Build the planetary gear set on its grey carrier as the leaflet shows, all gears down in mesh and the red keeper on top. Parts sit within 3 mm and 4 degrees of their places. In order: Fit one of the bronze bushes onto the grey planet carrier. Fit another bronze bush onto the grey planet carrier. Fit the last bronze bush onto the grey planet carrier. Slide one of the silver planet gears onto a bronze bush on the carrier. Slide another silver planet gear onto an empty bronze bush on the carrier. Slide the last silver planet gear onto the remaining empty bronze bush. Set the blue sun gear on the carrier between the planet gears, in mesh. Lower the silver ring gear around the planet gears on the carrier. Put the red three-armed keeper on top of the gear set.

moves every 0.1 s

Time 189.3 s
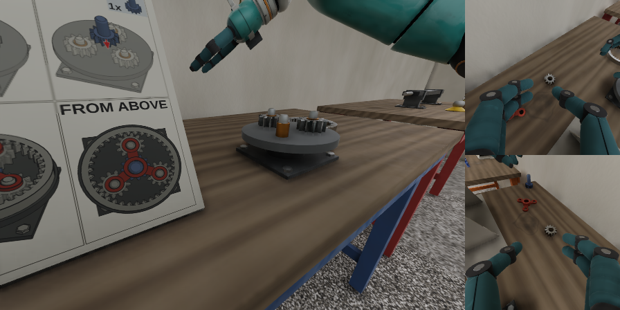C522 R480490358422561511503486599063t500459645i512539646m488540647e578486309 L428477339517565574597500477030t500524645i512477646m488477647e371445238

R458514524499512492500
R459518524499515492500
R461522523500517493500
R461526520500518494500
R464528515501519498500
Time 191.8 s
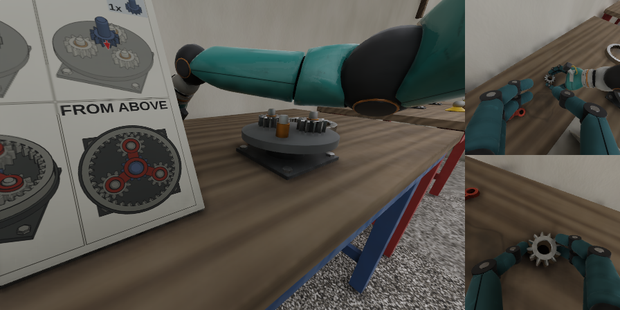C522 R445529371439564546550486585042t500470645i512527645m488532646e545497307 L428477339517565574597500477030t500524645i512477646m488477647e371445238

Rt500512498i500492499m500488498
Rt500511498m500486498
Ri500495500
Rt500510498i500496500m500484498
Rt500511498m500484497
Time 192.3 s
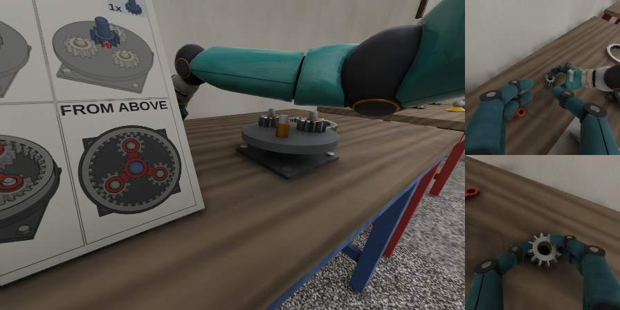C522 R445529371439564546550485585036t500472645i512519645m488532647e545497307 L428477339517564574597500477030t500524645i512477646m488477647e371445238

R500499500m500483497
R500493500
R502486499t500506499i500503501m500489498
R512480492t500503499i500505501m500491498
R526479483500499500500t500502499i500506501m500492498e533497505
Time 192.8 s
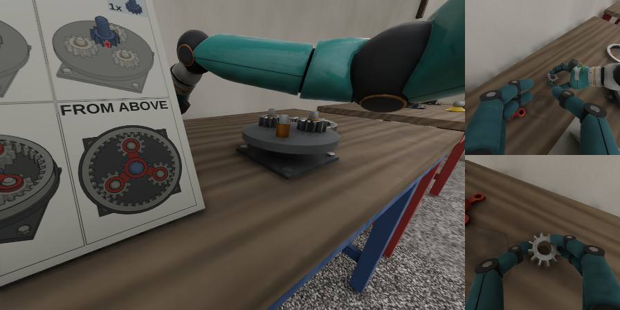C522 R449523368439564546550485586038t500471645i512521645m488532647e548496308 L428477339518564574597500477030t500524645i512477646m488477647e371445237

R537481477500498500500e546500503
R542484473500498500500t500506499i500501500m500490498e550503500
R545488471500498500500t500510498i500497500m500488498e551504496
R545487470500497500500t500513497i500495499m500487497
R545487470t500513497i500494499m500485497
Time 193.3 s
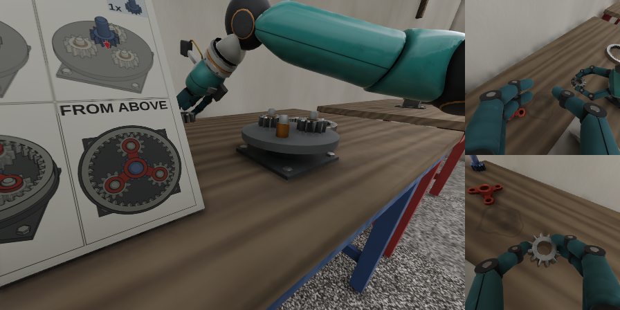C522 R472515353437564544546485587037t500472645i512521645m488531647e575497307 L428477339518564574597500477030t500524645i512477646m488477647e371445237

R546488470499497500500i500496499
R546487471500497500500t500510497i500499499m500487497
R546487470500497500500t500508498i500501500m500488497e549488482
R545487470t500506499i500503501m500489498e549484480
R545486471499498500500t500505499i500504501m500490498
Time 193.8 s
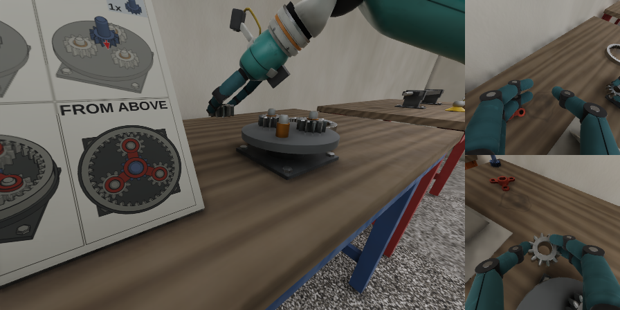C522 R496509337436564542543485589036t500472645i512520645m488532647e601493298 L428477339518565574597500477030t500524645i512477646m488477647e371445238

R545487471499497500500
R545486471500497500500
R543488472500497500500m500489498
R539489475t500507498i500499500m500487497
R527493482500499500500
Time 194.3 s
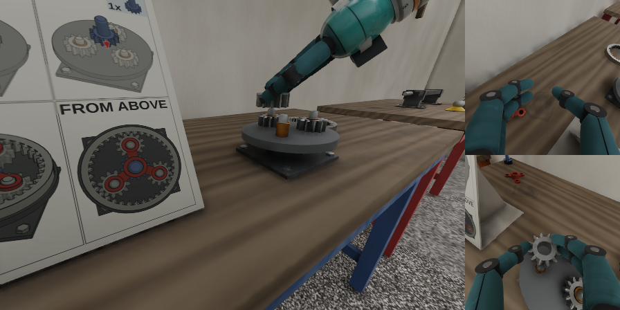C522 R519502323434564539539485591038t500472645i512522645m488532647e626478279 L428477339518564574597500477030t500524645i512477646m488477647e371445238

R516497489t500508498
R507499496500499500500i500499500
R503500499
Rm500489498
hold
R500500500
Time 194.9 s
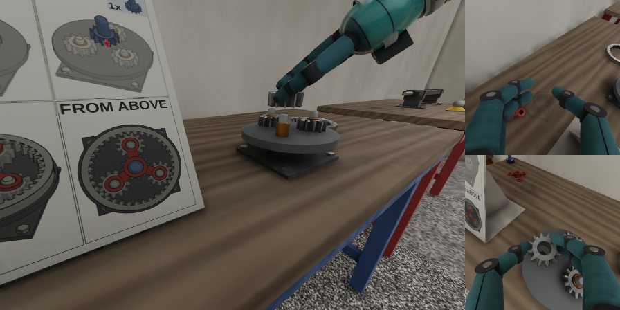C522 R521502321434564538538485591037t500472645i512521645m488531647e630473273 L428477339517565574597500477030t500524645i512477646m488477647e371445238

R501504501499500500500
R501508502499500501500
R501510501499500501500
R501509500e501501498
R500509500
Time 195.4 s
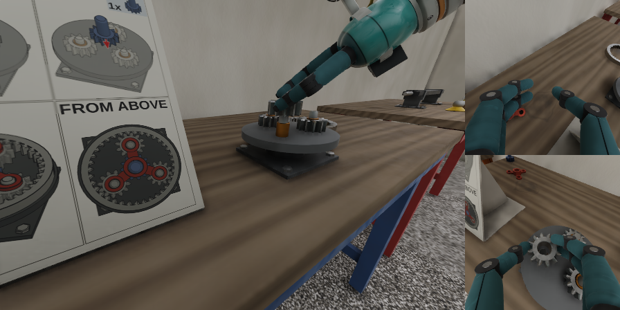C522 R522506321433564537538487591037t500472645i512521645m488532647e630474273 L428477339517565574597500477030t500524645i512477646m488477647e371445238

R500509500
R500508500
R500508500t500507498i500501500
R500510500
R500511500
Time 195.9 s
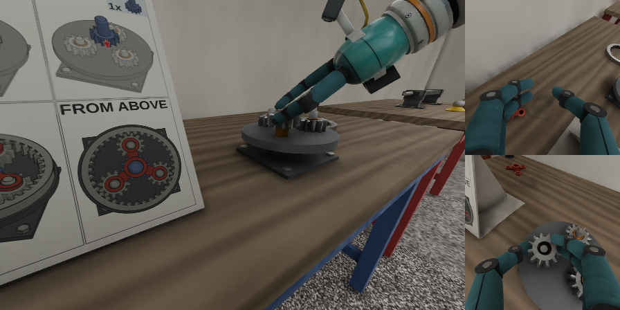C522 R522511322433564537538487591037t500472645i512521645m488532647e630477272 L428477339517565574597500477030t500524645i512477646m488477647e371445238

R500511500m500488497
R500509500t500508498i500499500m500487497
R500506500t500509498i500498500m500486497
hold
hold
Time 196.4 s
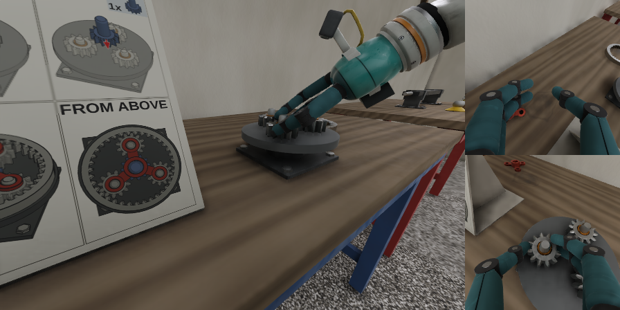C522 R522515322433564537538487591037t500472645i512520645m488531647e630480272 L428477339517564574597500477030t500524645i512477646m488477647e371445238

Rt500507498m500490498 L494501499t500505500i500495500m500496500
Rt500502500m500497500 L486501498m500495500
Rt500499500i500502500m500501500 L474502496501500499500i500495500
Rt500498500i500503500m500502500 L464504495
Rt500497500i500505500m500503500 L456506494
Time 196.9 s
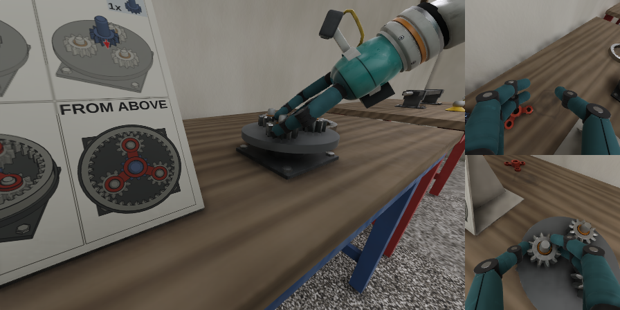C522 R522515321433564537538487591040t500470646i512521645m488533647e630480272 L418478337518564575597500477039t500529645i512473646m488473647e369445230

R500499500t500496500i500505500m500504500 L452508495501501500500
R500493500t500492500i500513501m500508500 L450510497
R501486502t500494500i500512501m500505500 L449513499500501499500
R507479508499504501500i500510501m500501500 L451515501500501499500
R514475516499509501500m500498500 L452517502501501500500e499501493
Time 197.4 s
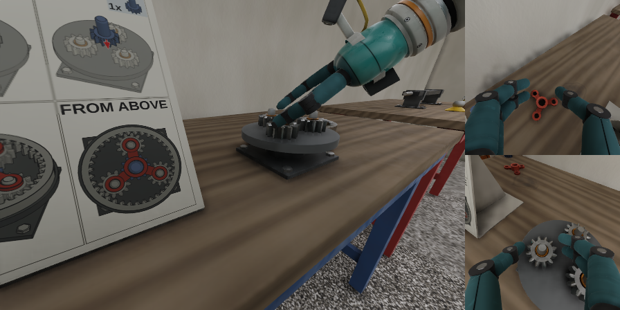C522 R523510323433564539541488591056t500463645i512534646m488539647e631476272 L391484336520563575597499476040t500529645i512472646m488472647e366447219

R521480524499513502500 L454519504
R526486530498516503500 L455521506
R529490533497518503500i500501500 L456524508501501500500
R529491534498519502500 L456524509
R528491534498519502500 L457526510
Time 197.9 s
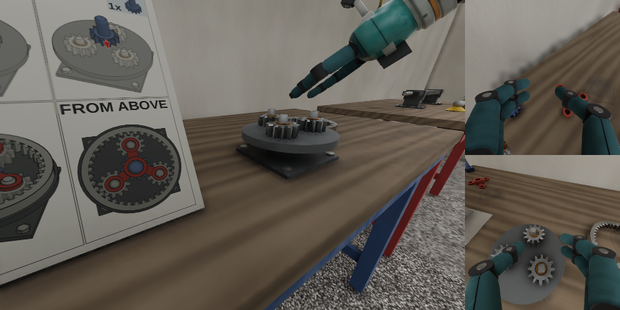C522 R537502339445563554566493575057t500463645i512536646m488537647e633469269 L366496339520562576597499475040t500529645i512472646m488472647e365452222

R528490534498519502500 L458525510
R529490534498519502500 L462526509501500500500
R528490533498519502500e496500507 L468524507
R526491531498518502500e495502509 L480520504
R524492528498516502500e495503509 L491514502
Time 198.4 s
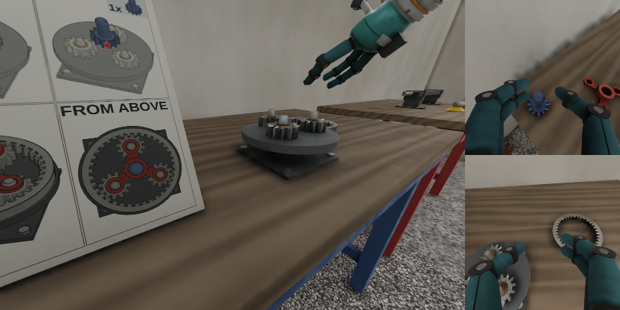C522 R552497358464564568588498548057t500463645i512536646m488537647e631469272 L348508344521561577597499474040t500529645i512472646m488472647e366463231

R518495521499511501500 L498509501
R511496514500507501500 L499501500500500500500
R505499506500504500500
hold
R500499500500500500500
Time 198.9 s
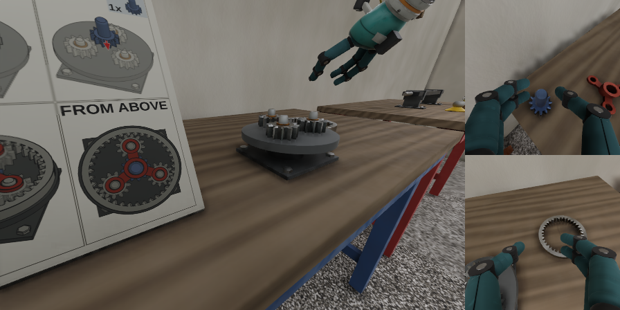C522 R558495364472564571593500537057t500463645i512536646m488537647e630471274 L347511344521561576597499474040t500529645i512472646m488472647e366464232

hold
hold
L500504500
L500509500
L500513501
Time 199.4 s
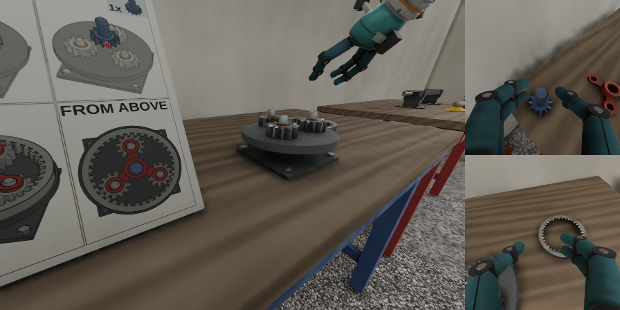C522 R558495364471565571593500537057t500463645i512536646m488537647e630471274 L347512344521561576597499474040t500529645i512472646m488472647e366465233

L500515501
L500517500
L500516500500500501500t500496500i500504500m500505500
L499514500i500505500m500506500
L499509500t500496500
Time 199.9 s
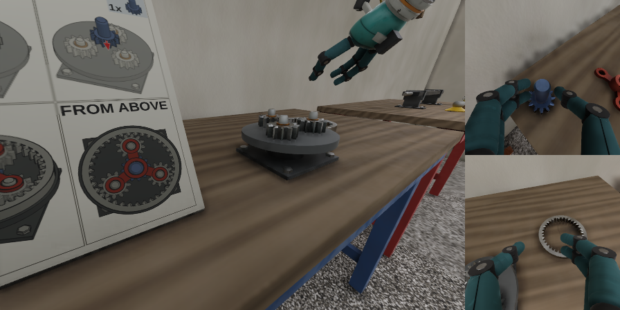C522 R558495364471565571593500537057t500463645i512536646m488537647e630471274 L347520344520561576597500474034t500526645i512474646m488475647e367469234

L500506500t500496500i500505500m500506500
Lt500496500i500505500m500506500
Lt500496500m500506500
Lt500496500i500505500m500506499
Lt500496500i500505500m500501499
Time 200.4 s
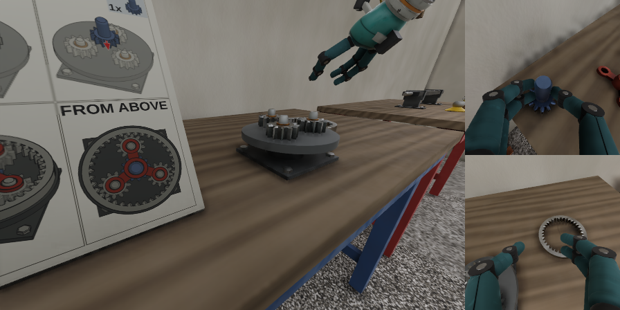C522 R558495364471565571593500537057t500463645i512536646m488537647e630470274 L347522344520561576597500474022t500520645i512481646m488482647e367470234

Lt500496500
Lt500501500i500505500
Lt500495499i500503499m500505499
Lt500484493i500512495m500514495
Lt500473487i500519491m500521492
L500499499
L500494499i500519492m500521492
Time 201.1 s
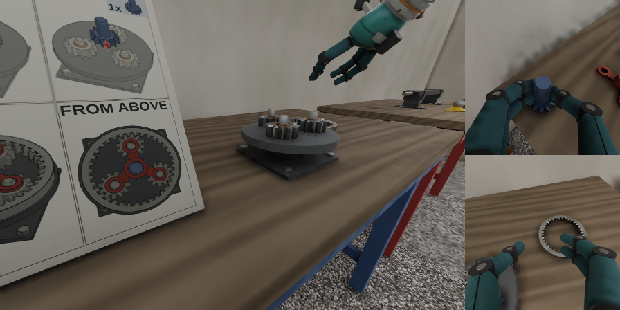C522 R558495364471565571593500537057t500463645i512536646m488537647e630470274 L347522344520562576597500474016t500517645i512485646m488483646e367470234

L499487499t500475487i500520491
L500473501t500474486i500521490m500523490
L500462500t500473486i500522490
L500452500
L500449499e500476498
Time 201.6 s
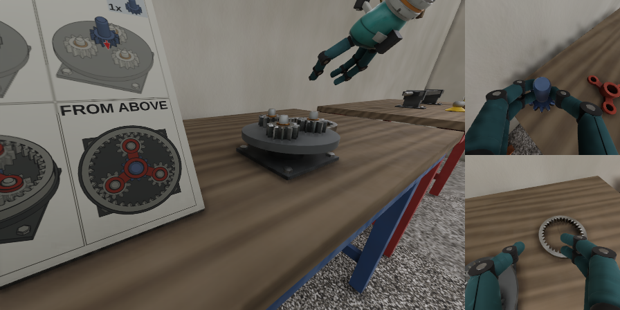C522 R558495364471564571593500537057t500463645i512536646m488537647e630470274 L347508344520562576597500474016t500517644i512485646m488483646e366463232

L500447500e501477501
L500449500e502481502
L500449500e503482502
L500451499
L500453499
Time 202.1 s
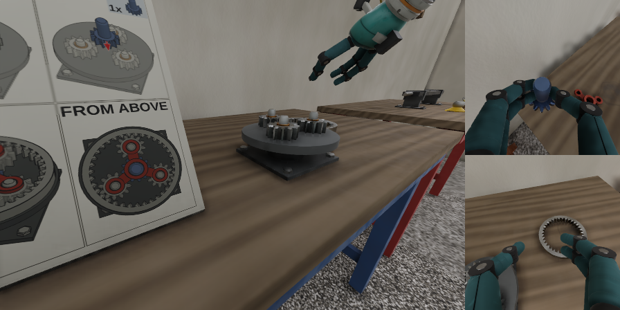C522 R558495364471564571593500537057t500463645i512536646m488537647e630471274 L347480344520562576597500474016t500517644i512485646m488483646e368452232

L501460500
L500470500
L500482500
L500491500
hold
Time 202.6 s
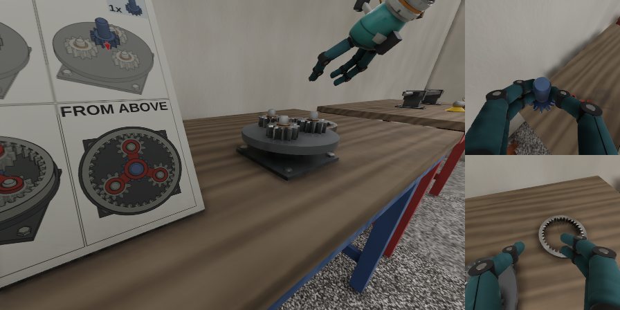C522 R558496364471565571593500537057t500463645i512536646m488537647e630471274 L347467344520562576597500474016t500517644i512485646m488483646e370448235

hold
hold
B500499500
B500497501
B500495502
B500492504
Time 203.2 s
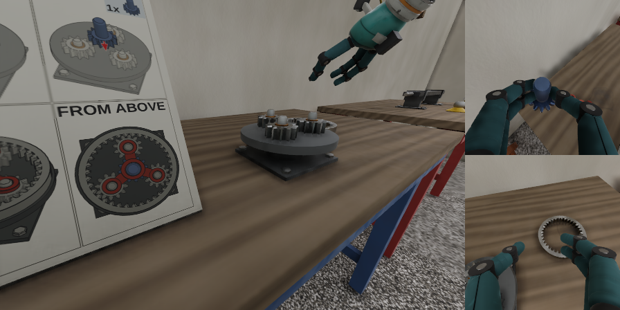C522 R558495364471565571593500537057t500463645i512536646m488537647e630471274 L347467344520561576597500474016t500517644i512485646m488483646e369448235

B500489505
B500486505
B500484506
B500481508
B500479509
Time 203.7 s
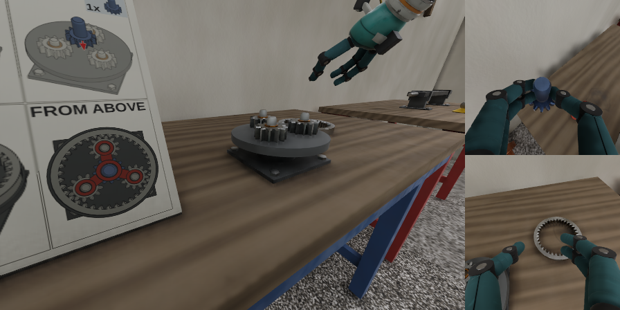C522 R558495364471565571593500537057t500463645i512536646m488537647e629471274 L347467344520561576597500474016t500517644i512485646m488483646e369448236

B500476509
B500474510
B501472511
B501470512
Lm500524489 B500469513
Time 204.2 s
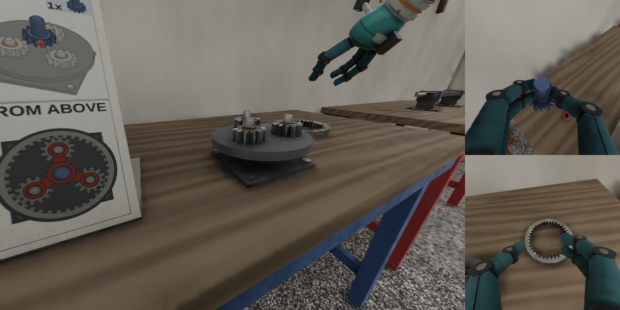C522 R558495364471565571593500537057t500463645i512536646m488537647e628471273 L347467344520561576597500474016t500517644i512485646m488483646e368448236

B500467514
B500465514
B500464514
L501499500 B500462515
B501461515
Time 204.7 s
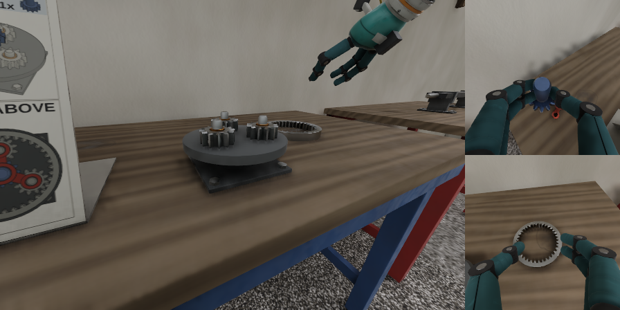C522 R558495364471565571593500537057t500463645i512536646m488537647e628471273 L347467344520561576597500474016t500517644i512485646m488484646e368448236

B501461515
B501461516
B500460517
B500460516
B500460516
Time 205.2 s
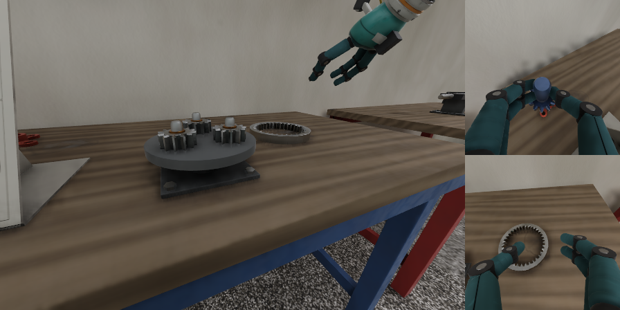C522 R558495364471565571593500537057t500463645i512536646m488537647e628471273 L347467344520561576597500474016t500517644i512485646m488484646e368448236

B501460516
B501461516
B501461515
B500462515
B500463515
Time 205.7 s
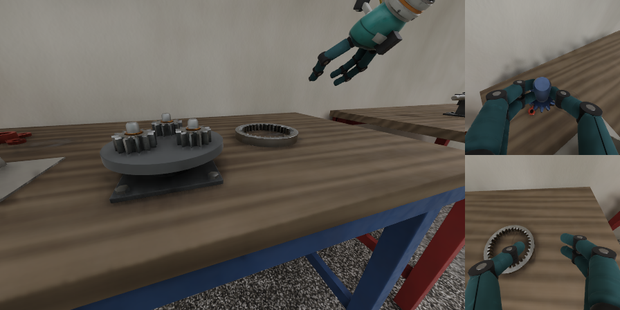C522 R558496364471565571593500537057t500463645i512536646m488537647e628471273 L347467344520561576597500474016t500517644i512485646m488484646e368448236

B500465514
B500466514
B500467513
B501468513
B501471512
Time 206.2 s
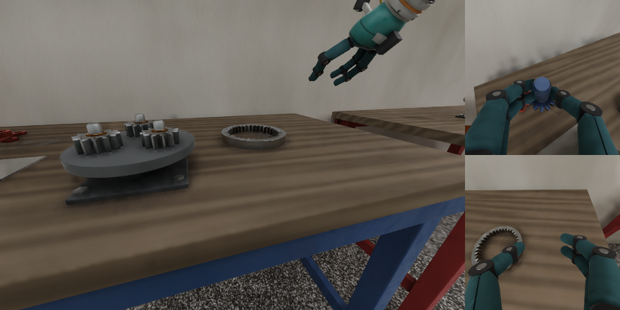C522 R558495364471565571593500537057t500463645i512536646m488537647e628471273 L347467344520561576597500474016t500517644i512485646m488484646e368449236

B500473511
B500475510
B500477509
B500479508
B500482507
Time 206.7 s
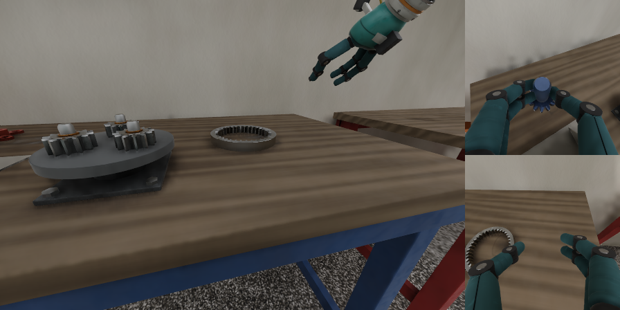C522 R558496364471565571593500537057t500463645i512536646m488537647e629471274 L347467344520561576597500474016t500517644i512485646m488484646e369448235

B500485506
B500487505
B500490504
B500493503
B500496502
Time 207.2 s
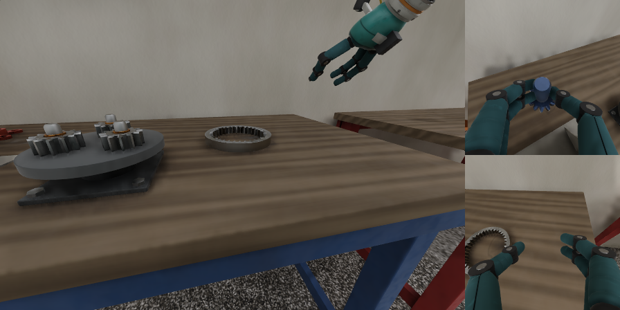C522 R558496364471565571593500537057t500463645i512536646m488537647e629471274 L347467344520561576597500474016t500517644i512485646m488484646e369448235

hold
hold
hold
Lt500474487i500523489
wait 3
L500493499
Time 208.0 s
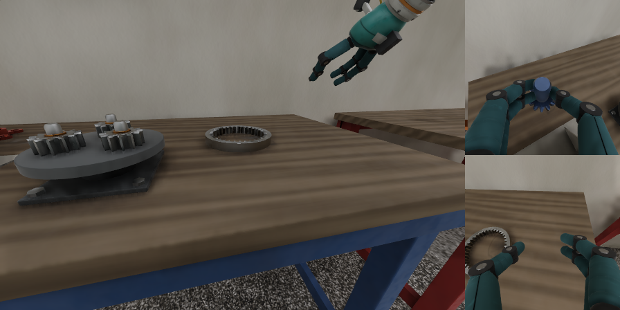C522 R558496364471565571593500537057t500463645i512536646m488537647e630471274 L347467344520561576597500474016t500517644i512485646m488484646e370448235

L502487499
L513483498500502500500
L526484497500504500500
L538488496500506501500
L547494495500507501500
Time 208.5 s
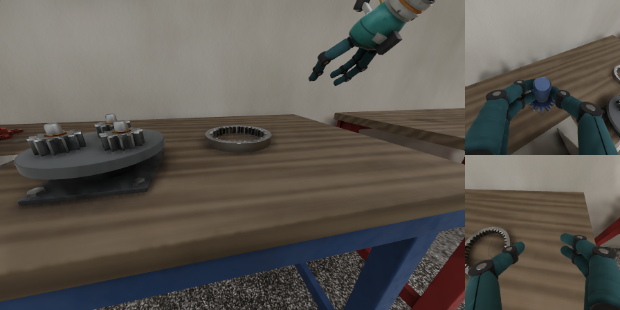C522 R558495364471565571593500537057t500463645i512536646m488537647e630471274 L357461343524562575595501469016t500517644i512485646m488484646e369446233

L551498494499507501500
L551499494499507501500
L550499494500508500500
L550500492500508500500
L550502491499508500500
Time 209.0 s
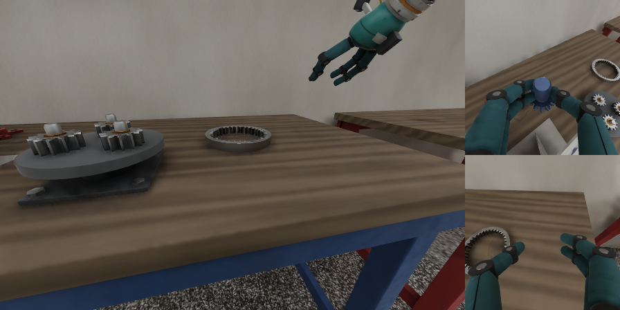C522 R558496364471565571593500537057t500463645i512536646m488537647e630471274 L385461340533563571590502457016t500517644i512485646m488484646e368445227

L549504489499508501500e500496495
L548507487500509501500e500496495
L547510485500509501500e500497496
L545514483499508500500
L544514482500508500500
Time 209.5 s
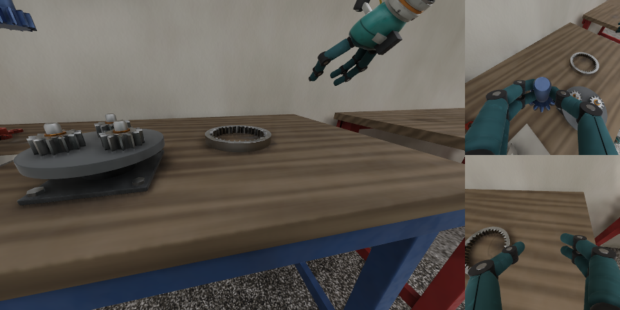C522 R558495364471565571593500537057t500463645i512536646m488537647e630471274 L411466333542564564582502443016t500517644i512485646m488484646e368443224

L542517480499508501500
L540519478499508501500
L540520477500508500500
L539522477500508500500
L537525478499508501500
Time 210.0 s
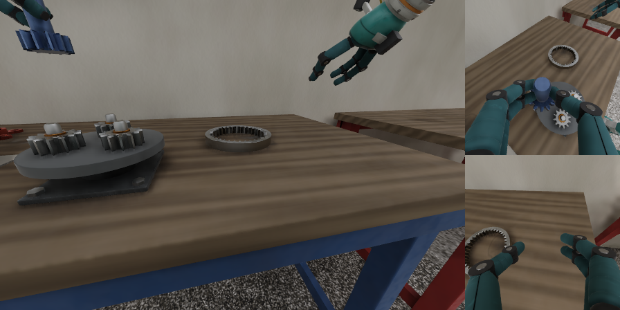C522 R558495364471565571593500537057t500463645i512536646m488537647e630471274 L433477321550565557573503432016t500517644i512485646m488484646e367445223

L535528480499507501500t500474488m500525488
L528531483499506500500
L518531488500504500500
L510526493e500504504
L504517497e500501502
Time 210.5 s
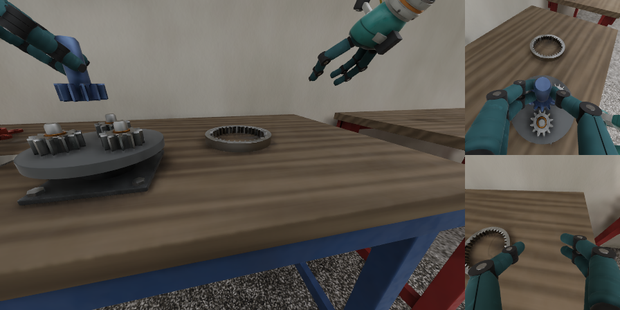C522 R558495364471565571593500537057t500463645i512536646m488537647e630471274 L447494313554566552567503426016t500517645i512485646m488484646e367448226

L500506500
L499502500
hold
hold
L500502501500502500500
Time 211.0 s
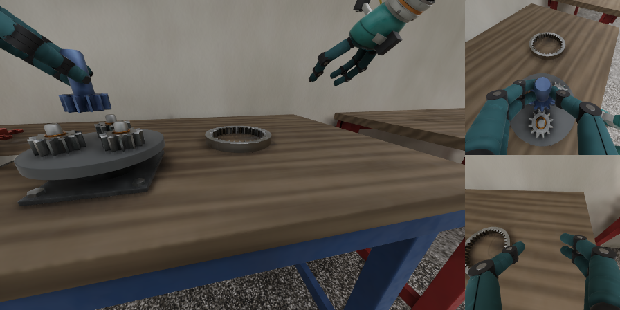C522 R558496364471565571593500537057t500463645i512536646m488537647e630471274 L447496313555566552567503426016t500517645i512485646m488484646e367448226

L501505502499504500500
L501507502
L501507501500502500500
L501507500
L500507500500501500500
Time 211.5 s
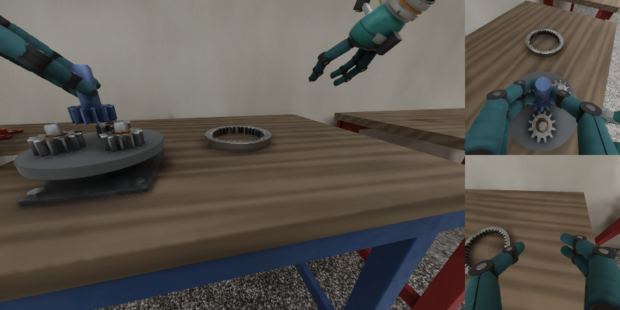C522 R558496364471565571593500537057t500463645i512536646m488537647e630471274 L447500314557566549563502423016t500517645i512485646m488484646e367450229

L500507500
L500507499
L500506499
L500507499
L500508500
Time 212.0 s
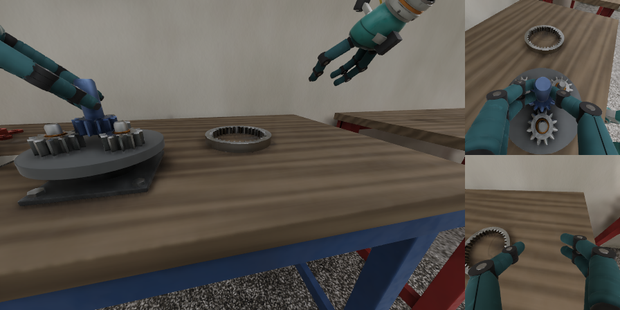C522 R558496364471565571593500537057t500463645i512536646m488537647e630471274 L447505314557566548563502422016t500517645i512485646m488484646e367452229

L500509500
L500509500
L500508499
hold
L500500500
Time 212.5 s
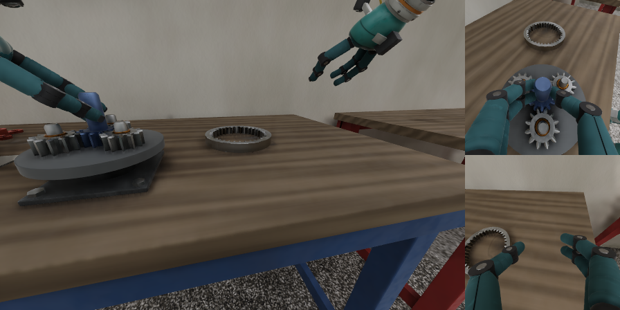C522 R558496364471565571593500537057t500463645i512536646m488537647e630471274 L447509314557566548563502422016t500517645i512485646m488484646e367453230

hold
hold
R495504500498501500500t500504500i500496500m500495499 L500500499t500480491i500517493m500519492
R489508499495502499500t500505500i500495500m500489499 Lt500493498i500506498m500507498
R479514498491504498500t500505500m500494500 L500500500t500501500i500499500m500499500
R470519498488506497500t500505500i500495500m500495500 Lt500502500i500498500m500498500
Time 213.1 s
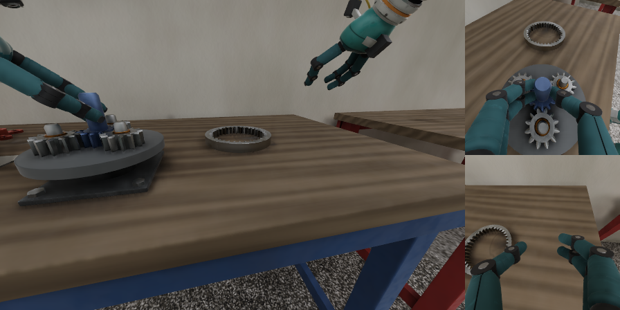C522 R553499364474570567594502534047t500467646i512532646m488530646e625475280 L447509314557566548563502422018t500518645i512484646m488483647e367454230

R463524498485508496500t500505500i500495500m500496500 Lt500503500i500497500m500497500
R460525497484508495500t500505500 L500499500t500504500i500496500m500496500
R459525497484508495500t500503500i500499500m500498500 L500494500t500506500i500494500m500494500
R460526497484508496500t500507498i500495499m500495499 L500487500t500504500
R462527497484507496500t500502500i500499500m500498500 L503476503499498500500m500497500
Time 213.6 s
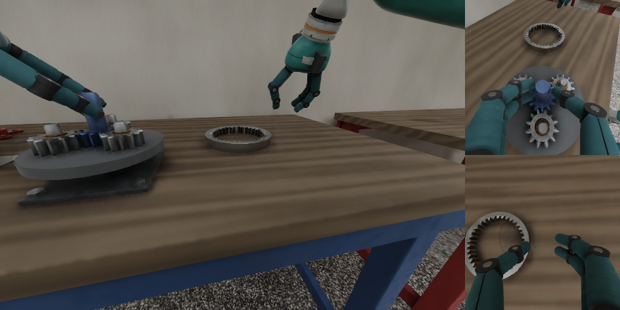C522 R533513362489588547598502519037t500473645i512528646m488527646e601484300 L447506314557566548563502422030t500525645i512478646m488477647e367453230

R468526498486506496500t500499500i500499500m500500501 L507471508498496501500t500503500i500496500m500497500
R479522499491504498500t500497501m500502501 L514484517495491502500i500496500e509492526
R491516499496502499500 L521503525492487504500i500497500m500498500e516497542
R498509500 L525511529492485504500e523500550
L525513529492484504500e526502549
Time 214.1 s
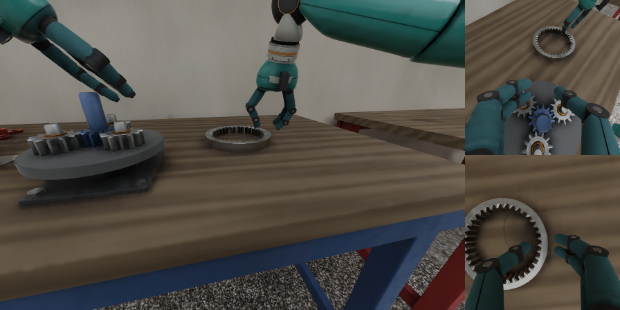C522 R523524361496594534599500513037t500472646i512527646m488526647e588488306 L455502324545574550576498435037t500527645i512474647m488474647e374450246

R500500500 L524514528492484504500
L524515528492484504500
L524513528492484504500
L524513528491484504500
L524513528491484504500
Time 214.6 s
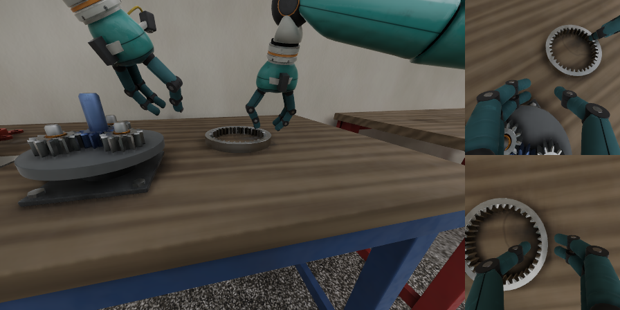C522 R523524361496594534599500513037t500472646i512527646m488526647e588488306 L468509340525584547591495460037t500528645i512474647m488474647e392452270

L524514528492485504500
L524514528492485504500
L524514528492485504500
L523515526493486504500
L519517523494488504500
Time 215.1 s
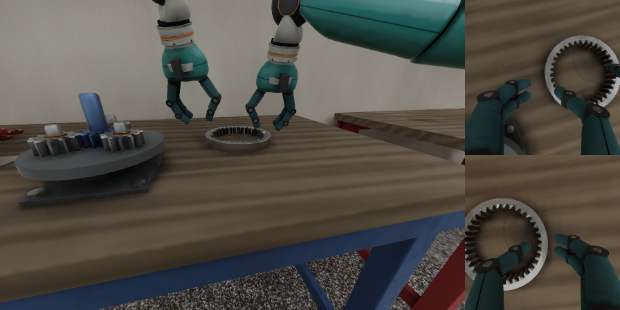C522 R523524361496594534599500513037t500472646i512527646m488526647e588488306 L480517355507592538599498487037t500528645i512474647m488474647e419456285

L512516515496492502500
L506513508498496501500
hold
L500502500
hold
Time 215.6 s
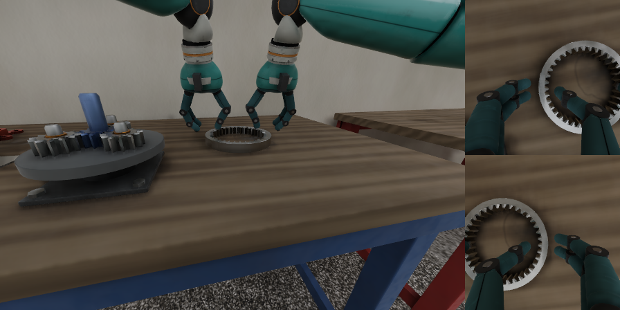C522 R523524361496594534599500513037t500472646i512527646m488527647e588488306 L483523359502594534600500495037t500528645i512474647m488474647e429459288

hold
R501504502 L500504503
R501508503 L500507506501500500500
R501512502 L501511505
R500514501t500504500i500497501m500495500 L501513503t500496500i500504500m500504500
